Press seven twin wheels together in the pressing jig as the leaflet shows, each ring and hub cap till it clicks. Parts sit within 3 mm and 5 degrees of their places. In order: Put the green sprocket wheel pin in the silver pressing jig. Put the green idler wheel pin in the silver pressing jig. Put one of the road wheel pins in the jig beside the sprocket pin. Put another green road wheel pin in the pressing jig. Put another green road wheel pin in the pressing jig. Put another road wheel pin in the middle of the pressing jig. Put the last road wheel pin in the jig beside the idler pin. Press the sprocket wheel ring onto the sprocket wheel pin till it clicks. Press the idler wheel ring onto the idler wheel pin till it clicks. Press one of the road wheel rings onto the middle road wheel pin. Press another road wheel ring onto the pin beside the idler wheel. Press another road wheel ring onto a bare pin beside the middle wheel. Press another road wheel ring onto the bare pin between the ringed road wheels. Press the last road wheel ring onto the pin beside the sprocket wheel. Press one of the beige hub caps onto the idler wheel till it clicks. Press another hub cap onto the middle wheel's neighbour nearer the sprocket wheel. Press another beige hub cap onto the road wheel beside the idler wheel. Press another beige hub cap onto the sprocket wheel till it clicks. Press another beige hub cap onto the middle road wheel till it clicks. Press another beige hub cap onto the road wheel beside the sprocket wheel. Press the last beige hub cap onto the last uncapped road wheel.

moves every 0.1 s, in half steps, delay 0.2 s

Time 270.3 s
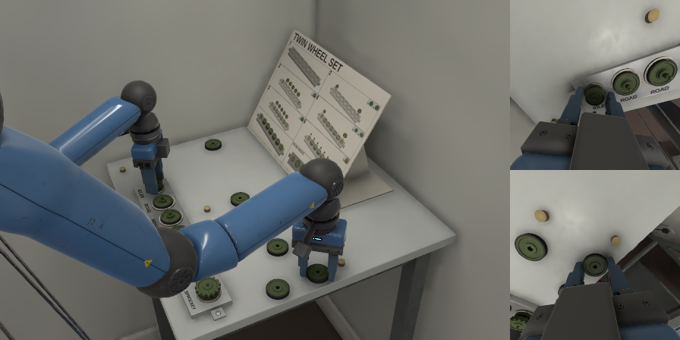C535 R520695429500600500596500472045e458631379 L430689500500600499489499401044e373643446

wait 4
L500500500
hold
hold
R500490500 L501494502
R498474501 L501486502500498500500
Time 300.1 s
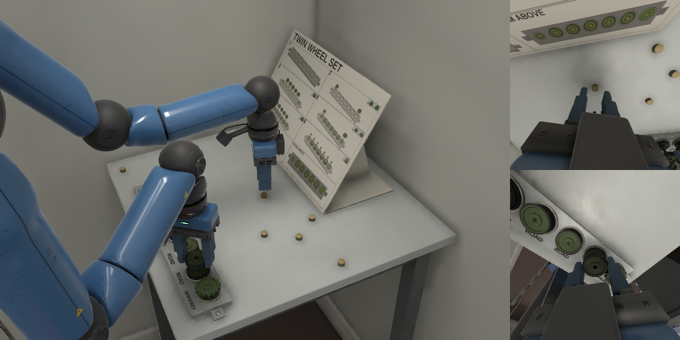C535 R460684432500600500596500472045e428642361 L495687493499600500506500400029e421625464

hold
R500504500 L497512500
R500508500 L496526498
R500510500 L497532500
R500510500 L500530500
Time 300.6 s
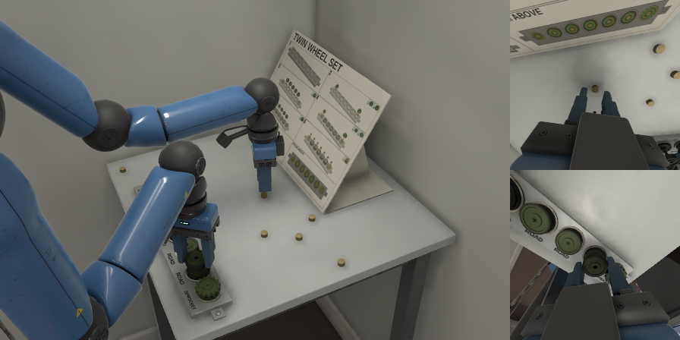C535 R460685432500600500596500472045e428642361 L495688493500600500506500400029e421625464

R500510500 L500520500
R500510500 L500510500
R500508500
hold
hold
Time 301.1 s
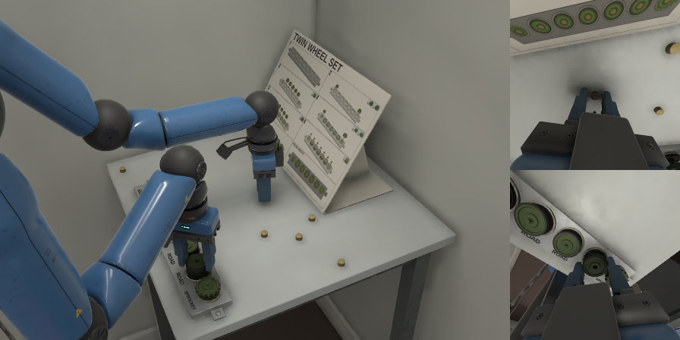C535 R460687432500600500596500472045e428642361 L495695493499600500506500400029e421625464

hold
hold
R500506500 L499500498500500500471
R500512500 L499502498
R500514500
